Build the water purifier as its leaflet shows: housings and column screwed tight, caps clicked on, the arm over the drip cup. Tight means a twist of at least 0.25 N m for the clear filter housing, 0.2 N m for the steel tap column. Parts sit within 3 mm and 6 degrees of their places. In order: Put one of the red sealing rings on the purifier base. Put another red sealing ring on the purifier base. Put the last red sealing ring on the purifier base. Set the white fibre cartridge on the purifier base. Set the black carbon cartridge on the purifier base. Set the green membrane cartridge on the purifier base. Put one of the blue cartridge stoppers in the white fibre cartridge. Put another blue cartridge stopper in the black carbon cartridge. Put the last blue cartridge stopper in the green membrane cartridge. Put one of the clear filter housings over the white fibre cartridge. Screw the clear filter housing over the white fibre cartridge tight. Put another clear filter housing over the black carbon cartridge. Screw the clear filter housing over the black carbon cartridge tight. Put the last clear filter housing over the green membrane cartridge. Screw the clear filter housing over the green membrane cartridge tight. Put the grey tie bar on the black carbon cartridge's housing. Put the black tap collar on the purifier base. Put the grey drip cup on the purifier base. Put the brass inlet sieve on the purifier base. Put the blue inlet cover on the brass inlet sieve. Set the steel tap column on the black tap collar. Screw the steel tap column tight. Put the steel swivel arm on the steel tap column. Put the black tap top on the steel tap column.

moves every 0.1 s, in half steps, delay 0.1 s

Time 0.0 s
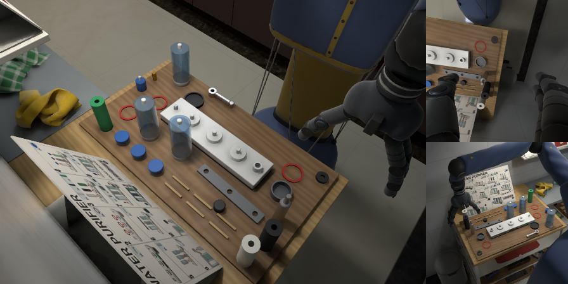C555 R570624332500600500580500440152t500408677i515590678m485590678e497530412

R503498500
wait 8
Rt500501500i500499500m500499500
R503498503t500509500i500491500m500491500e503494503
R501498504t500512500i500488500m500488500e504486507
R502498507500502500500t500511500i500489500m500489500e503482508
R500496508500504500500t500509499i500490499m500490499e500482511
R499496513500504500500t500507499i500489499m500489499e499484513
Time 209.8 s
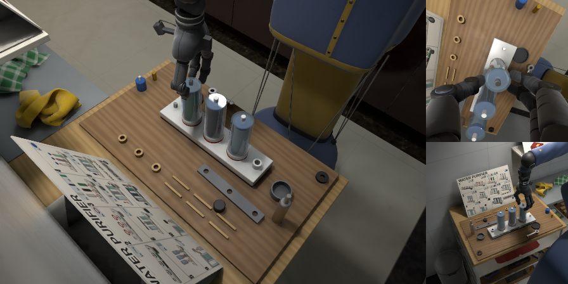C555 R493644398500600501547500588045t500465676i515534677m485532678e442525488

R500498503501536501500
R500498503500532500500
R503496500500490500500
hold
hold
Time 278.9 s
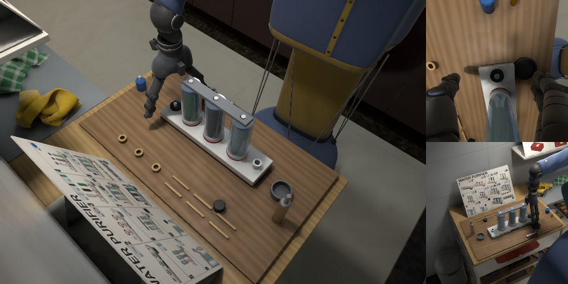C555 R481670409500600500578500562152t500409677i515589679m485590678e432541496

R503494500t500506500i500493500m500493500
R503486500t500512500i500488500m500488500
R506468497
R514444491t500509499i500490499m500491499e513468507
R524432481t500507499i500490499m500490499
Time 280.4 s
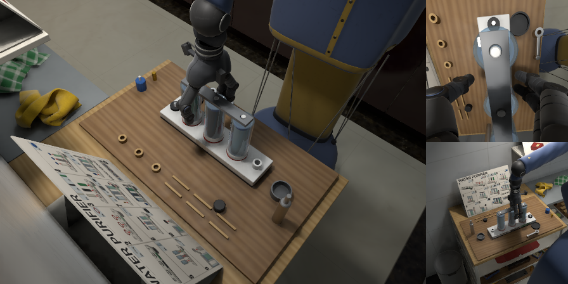C555 R506655385500600501577499564078t500444677i515544678m485545678e448529467

R552496455t500509500i500498500e526502447
R553498457500498500500t500501500i500497500m500497500e527504446
R552498455500498500500t500509499i500491499m500491499e530504446
R552498455t500505500i500499500m500499500e530504449
R552498455499498499500t500509499i500494499m500494499e529506450
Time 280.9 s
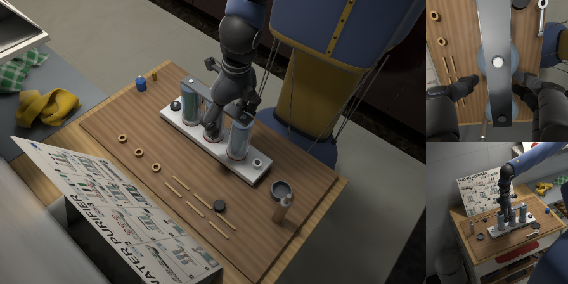C555 R520655373500600501576500565063t500455676i515538678m485543678e457528451

R552496452t500501500i500504500m500499500e532506450
R552498452e535506450
R553498454499498501500i500503500m500503500
R552498455m500502500
R552498455t500499500i500501500
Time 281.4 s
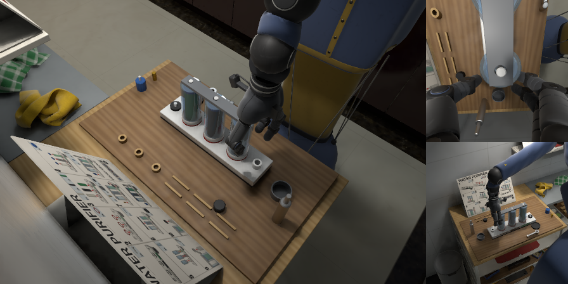C555 R533655360500600501575500566063t500457676i515543678m485542678e468529437

R550500457499498499500
R550512457e537514453
R552538455e537528444
R550562457e537546436
R546580461499498501500e533558437
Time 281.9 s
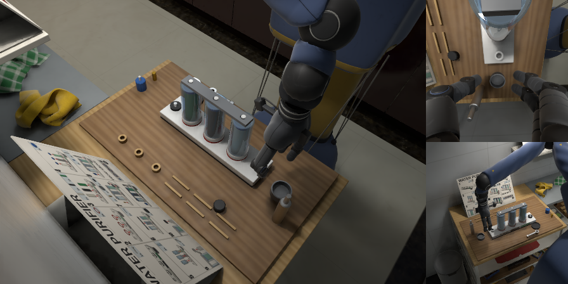C555 R546663348500600501574499567064t500456676i515543678m485542678e479535422

R538574470e526556447
R524550481e514540469
R513524493e504520487
R506508500
R503500500
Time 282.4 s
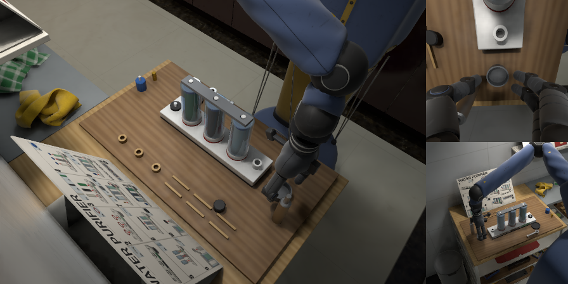C555 R552675343500600500574500568064t500456676i515543678m485542678e483543414

hold
hold
hold
R503508503
R503518503
R503522500501498499500
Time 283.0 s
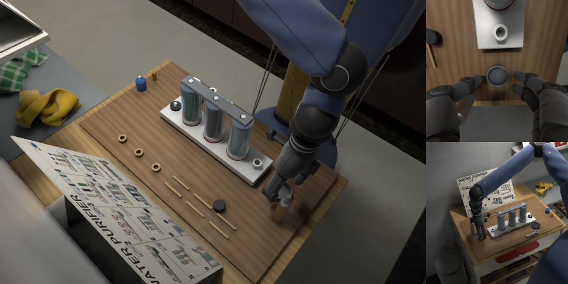C555 R552676343500600500574500568064t500456676i515543678m485542678e483544413

R503520500t500504500i500496500m500496500
R501514501t500505500i500495500m500495500
R501508501m500495500
Rt500505500i500495500m500495500
R503500500t500505500i500495500m500495500
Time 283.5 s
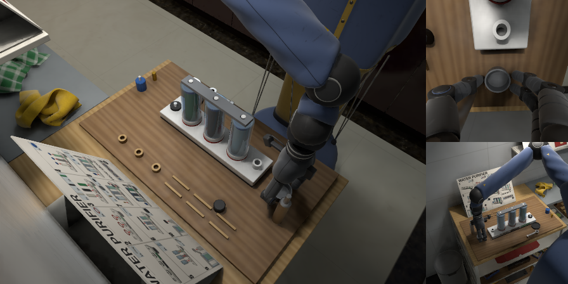C555 R552681343500600501573499568055t500460676i515539678m485538678e482547412

Rt500505500i500495500m500495500
Rt500505500i500495500m500495500
Rt500501500i500499500m500499500
Rt500504499i500497499m500497499
R503498500t500508498i500495499m500494499
R503490500t500510497i500493498m500492498
R503474500
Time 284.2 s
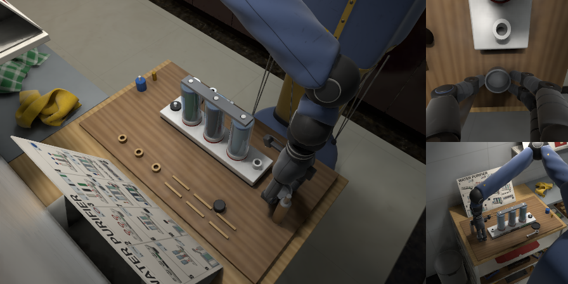C555 R552681343500600501573499568046t500465676i515534678m485534678e482547413

R503442500t500510497i500492498m500492498
R500412503500502500500t500510498i500492499e500446525
R493390513500506500500e495432540
R485380524500510500500e484432554
R466378550500522500500e463436576
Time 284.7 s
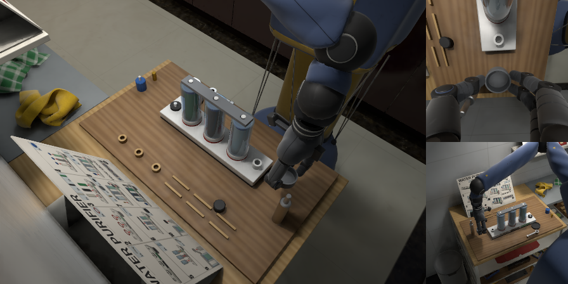C555 R550657345501600500576500565046t500466676i515534678m485533678e481532422

R445376575501532501500e446436596
R432378590503540500500e437440611
R431384597503542500500e436448619
R431410600503542500500e437466617
R430438599503542500500e444474613
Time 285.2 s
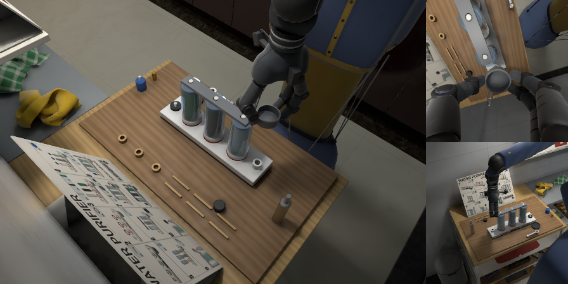C555 R532627369500600498594500535045t500466676i515534678m485533678e464516453

R431468597506544500500e458466615
R430488599506544500500e458480612
R431500600503542500500e447508607
R430510599503542500500e447516607
R430536599503544500500e459508605
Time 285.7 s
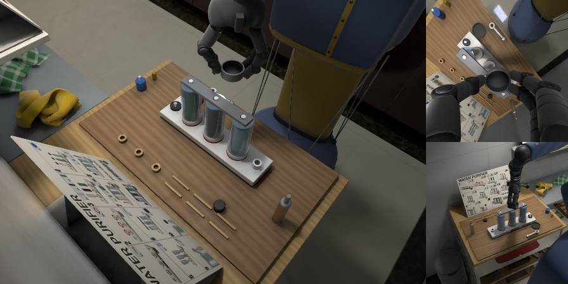C555 R513624396501600499600499496045t500466676i515534678m485533678e451514485

R431566600503544500500e456526597
R434592597503542500500e441560584
R438612590501538501500e436584569
R452620570501530501500e446584542
R470618549501520501500e455578515
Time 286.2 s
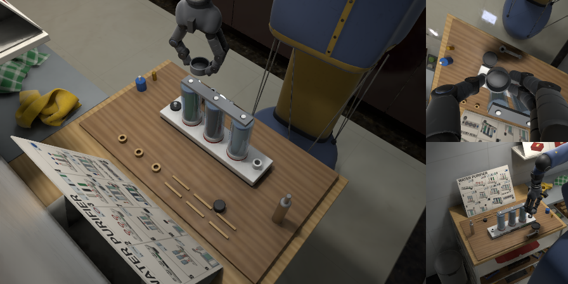C555 R495650420501600500592499460045t500466676i515534678m485533678e437529505

R489608526501510501500e467570485
R499594510e476560474
R503562503e481548482
R504532501499500501500e483542495
R504514501e489530500
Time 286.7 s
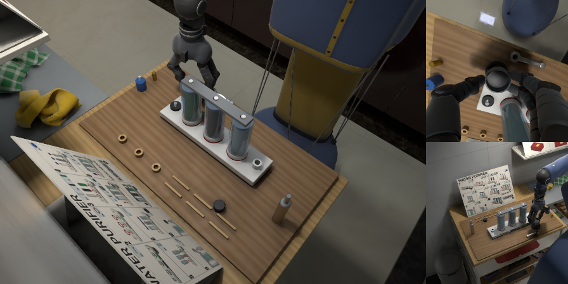C555 R493671423501600500590499456045t500466676i515534678m485533678e430543501

R501510501
hold
R503502500
hold
hold
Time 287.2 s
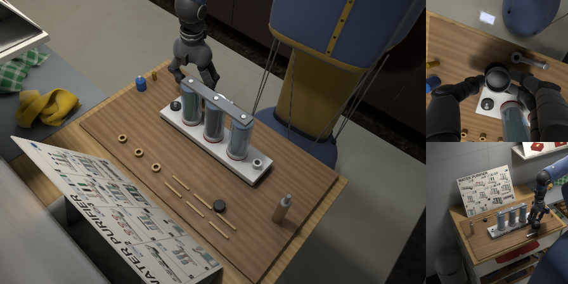C555 R493674423501600500590499456045t500466676i515534678m485533678e430545500

hold
R503500500
R500502500
R500504500
R501506501
R503506500500500503500
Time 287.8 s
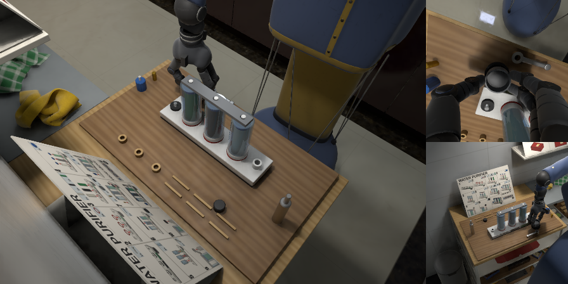C555 R493675423501600500590499456045t500466676i515534678m485533678e429546500

R503506500
R503506500
R501506501
R501504501
R503504500
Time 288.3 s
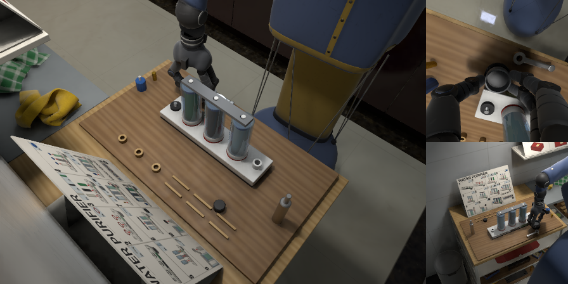C555 R493677424500600500590500456045t500466676i515534678m485533678e429547498

R503506500
R503506500
R503504500
R503504500
R503506500
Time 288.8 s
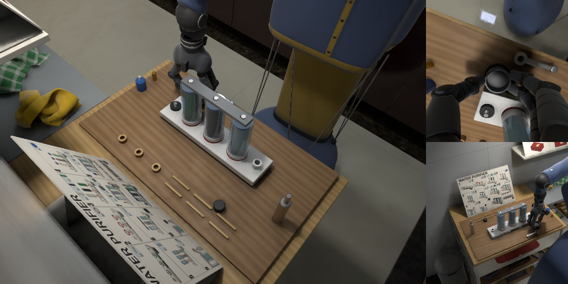C555 R493679423500600500590500456045t500466676i515534678m485533678e429549497

R503506500
hold
R503498500
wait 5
Rt500507499i500495499m500495499
R501498501t500502500i500498500m500498500
Rt500499500i500501500m500501500
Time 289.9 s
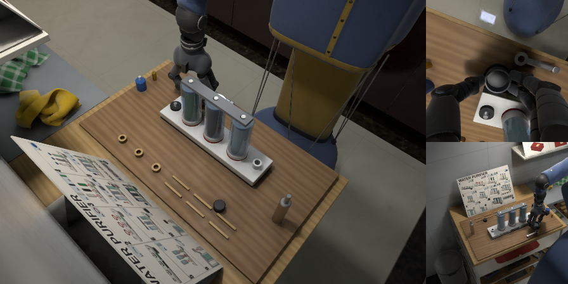C555 R492680423500600500590500456047t500464677i515534678m485534678e428549497

Rt500498500i500502500m500502500
R503498500t500497500i500504500m500504500
Rt500496500i500504500m500504500
hold
Rm500502500
Rm500502500
hold
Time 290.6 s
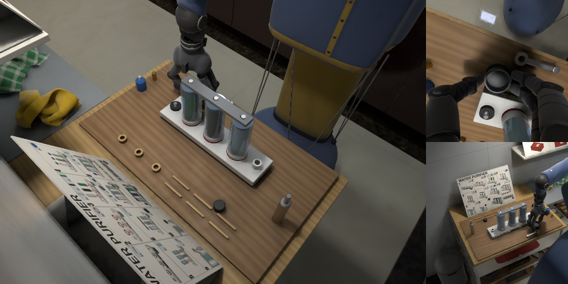C555 R492680423500600500590500456057t500460677i515539678m485539678e428549497

hold
R501488501500498500500
R499476504500492500500t500504500i500496500m500496500
R489456512500472500500t500512500i500488500m500488500
R476444519499452501500t500512500i500488500
R467456526497436500500t500512500i500488500m500488500e497488578
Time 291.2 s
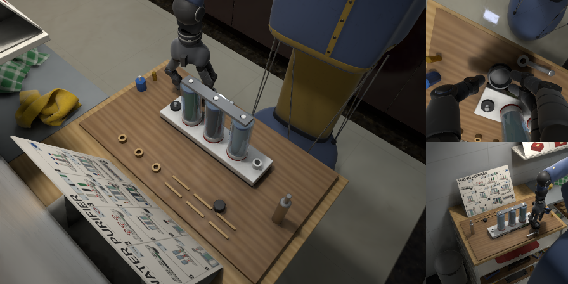C555 R489672426500600499597500475039t500469677i515530678m485531678e429546506

R461476529497424500500t500504499i500497499m500497499
R461490529499422501500t500501500i500499500m500499500
R461496529499422501500t500503499i500498499m500498499e493520568
R461498529497422500500t500514496i500490498m500490498e496520571
R461496529497424500500t500501500i500499500m500500501e496522571
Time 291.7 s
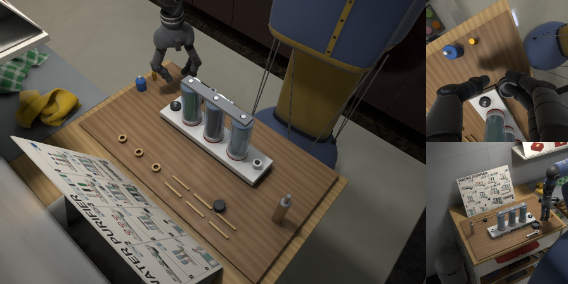C555 R478669433502600497589500546024t500477675i515524677m485524677e427549525

R461496529499424499500t500503500i500498500m500498500e497522564
R462498530500424500500t500495502i500502501m500501501
R462498528499424499500
R462502528499422499500e499524550
R462510528500424500500e499520538
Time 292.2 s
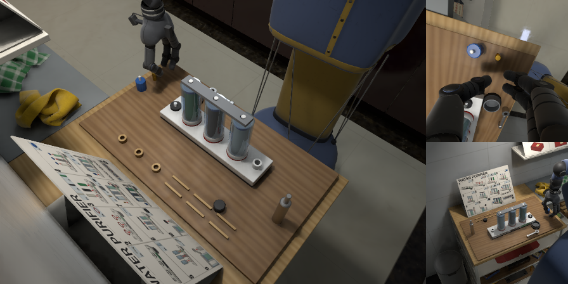C555 R467669441506600498536500593023t500477676i515523678m485522678e427554541

R472514523500438500500e499518527
R483512514500462500500e499514516
R493508507500482500500
hold
hold
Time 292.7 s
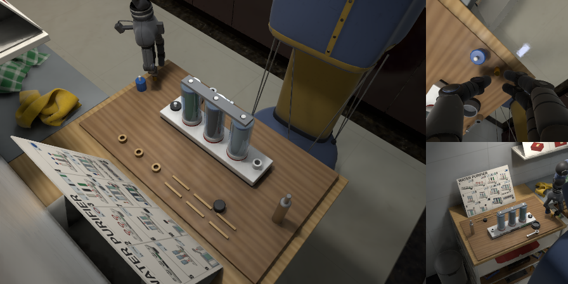C555 R462673445507600500504500600023t500477676i515523678m485522678e426557544

R503498500
hold
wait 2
R503506500501498501500
R503516500
R503520500
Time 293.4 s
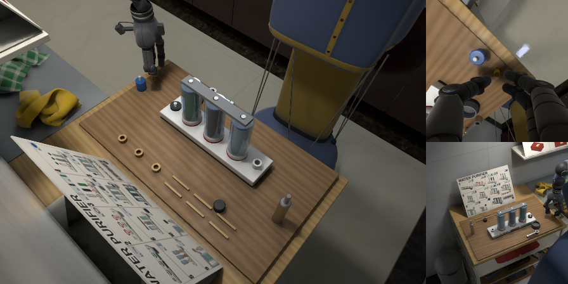C555 R462675445507600501504499600023t500477676i515523678m485522678e426557543

R503518500t500503500i500497500m500497500
R503514500t500504500i500496500m500496500
R503508500
R503502500t500504500i500496500m500496500
Rt500504500i500496500m500496500
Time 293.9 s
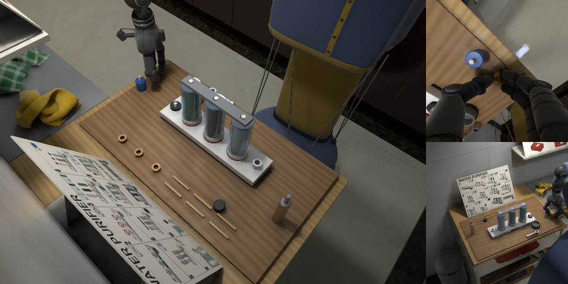C555 R462679445507600501504499600015t500481676i515519678m485518678e425559542

Rt500504500m500496500
Rt500504500i500496500m500496500
Rt500504500i500496500m500496500
Rt500499500i500501500m500496500
Rm500496500
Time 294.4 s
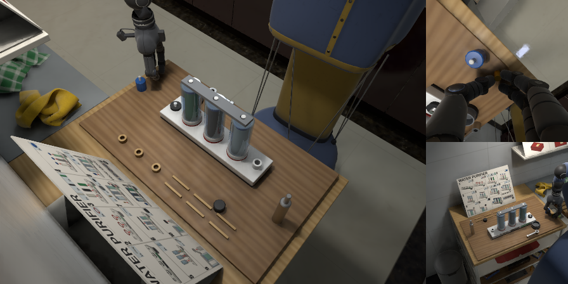C555 R462679445507600500504499600006t500485677i515516678m485513678e425559542

Rm500496500
Rm500496500
Rm500501500
Rt500504499i500497499m500499499
Rt500504500i500496500m500498500
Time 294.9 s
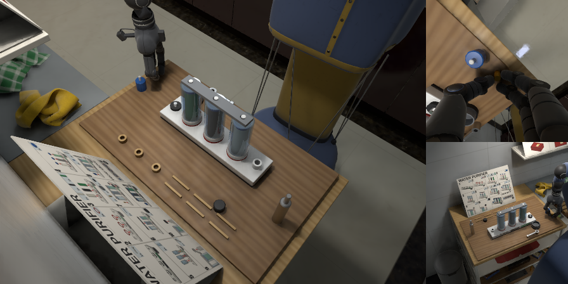C555 R462679445507600500504499600007t500484676i515517678m485510678e425559542

hold
Rt500499500i500499500m500501500
R503490500t500503498i500498498m500499499
R504478499
R510446490499510501500t500505499i500496499m500497500e507478510
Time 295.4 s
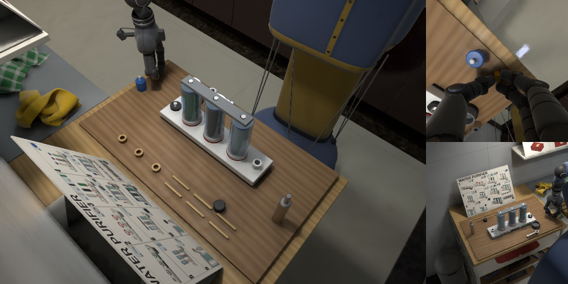C555 R462677445507600500504499600003t500486676i515516677m485508677e426558542

R519416480500522500500e511462503
R536396463500544500500t500503499e515448484
R550390445500564500500t500503499i500494498m500499499e516440466
R557390435500572500500m500499499e518434453
R558394434501574499500e520434447
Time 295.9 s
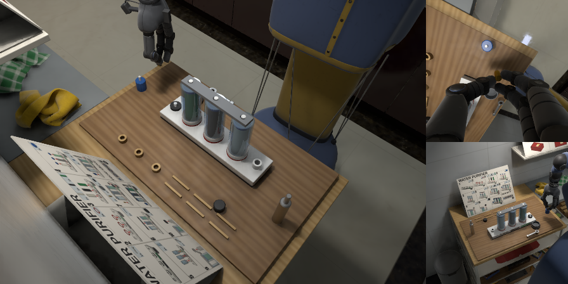C555 R472651433505600496547501588001t500487676i515516678m485505677e430543535

R560400435500576497500e523438447
R558412437500576497500e525442446
R558422437499576499500e526446439
R560448435500576500500e523456430
R560472435500576500500e520470422
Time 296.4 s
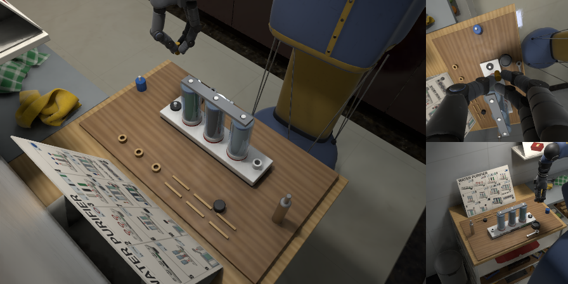C555 R487629416501600494594501535001t500487676i515516678m485505676e438525517

R558488434500576497500e518478418
R560494435499576499500e520482413
R561496434499578499500e524484409
R563498432499580499500e528488405
R564498431499582499500e534490402
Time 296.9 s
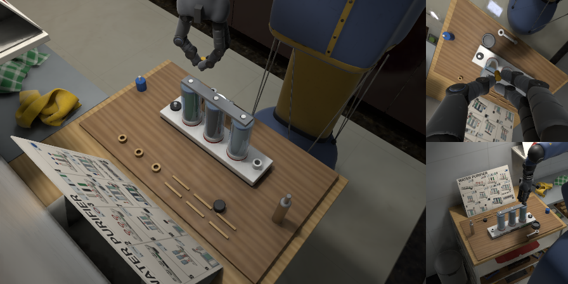C555 R503628398497600494593501464001t500487676i515516678m485505676e446518491

R565498430499584501500e538492400
R567498428499586501500e542496399
R568498427499588499500e545500399
R567498425499590499500e546504400
R567500425497588500500e554502404
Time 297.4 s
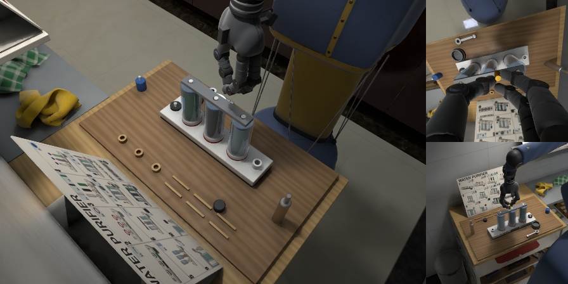C555 R520628378493600498537501407001t500487676i515516678m485505676e459516462

R568504427499586501500e572482417
R564524434500580500500e581474425
R558548440497574500500e560502424
R539580457497552500500e521544429
R519606477499528499500
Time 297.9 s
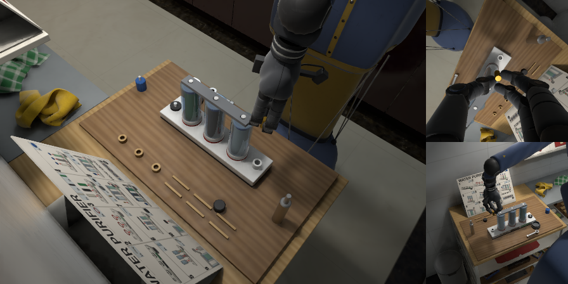C555 R535639361493600503469501405001t500487676i515516678m485505676e477516439

R506610494499512499500e468594450
R501600501e457604458
R501572504497500500500e464582474
R503540503e480548486
R504516501e490526493
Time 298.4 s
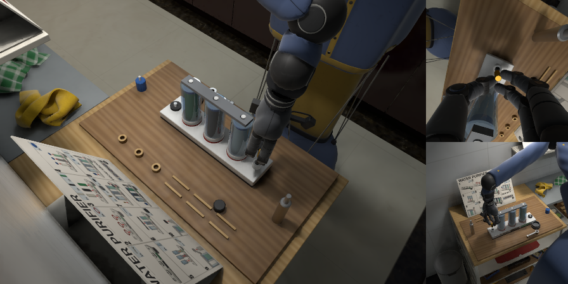C555 R535661360493600503464501407001t500487676i515516678m485505676e470536429

R504510501
R501508501
R500504500
hold
R503500500
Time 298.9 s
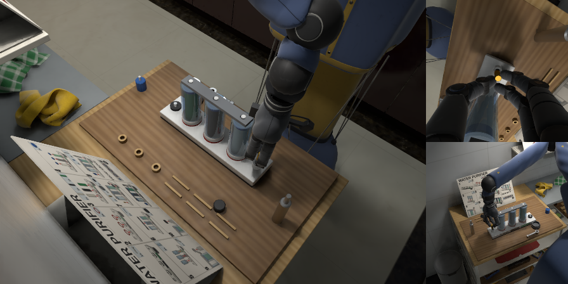C555 R535663360493600503464500407001t500487676i515516678m485505676e469538429

hold
hold
hold
R504498501499500501500e487520499
R504498504494500503500e466560498
R503500506492500503500e449596498
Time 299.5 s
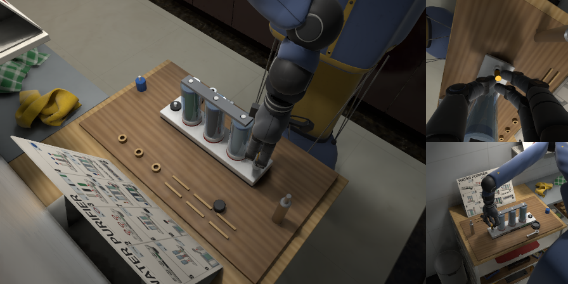C555 R536664360493600502464499407001t500487676i515516678m485505676e466544428

R500500506492500503500e452602498
R499500504493498504500e466584498
R501502501
R503506500499500501500
R503506500
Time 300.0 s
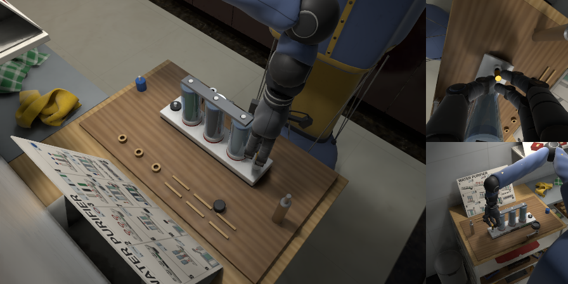C555 R535664360491600496465493407001t500487676i515516678m485505676e459560428

R501508501
R501506501
R503506500e499516496
R503506500e497516497
R504508501e496516499
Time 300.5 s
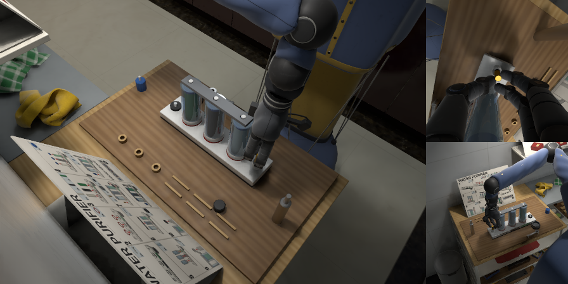C555 R535667360491600496465493407001t500487676i515516678m485505676e458563427

R504508501
R503506500
R501506501
R501506501
R503506500
